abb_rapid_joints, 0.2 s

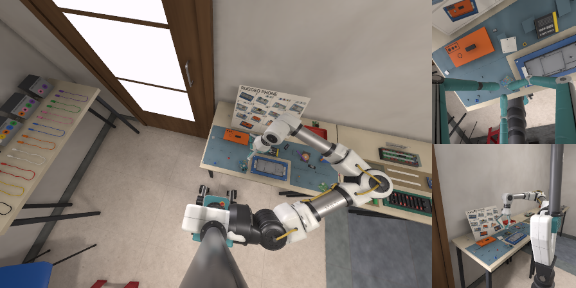R joints 118 60 -104 121 -75 82 28, 415 -162 128, 1 13 -99, -86 -51 -8, 20, tips 0 -17 168, 14 8 168, -14 8 168. Torso joints 273. Base. Camera 122 0 949, 36 6 -93, 15 -99 -1
MoveAbsJ [118.3,60.0,-104.1,121.0,-74.9,82.3,28.2], vmax, fine, tool0;
g_MoveTo 19.8;
Set_thumb [0.0,-16.5,167.5];
Set_index [14.2,7.9,167.5];
Set_middle [-14.2,7.9,167.5];
Set_torso [273.2];
Set_base [0.0,0.0,0.0];

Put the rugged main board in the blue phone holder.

MoveAbsJ [114.0,63.0,-104.2,126.2,-79.1,78.6,8.1], vmax, fine, tool0;
g_MoveTo 20.2;
Set_thumb [0.0,-16.7,167.6];
Set_index [14.4,7.9,167.7];
Set_middle [-14.4,7.9,167.7];
Set_base [0.0,0.1,0.0];
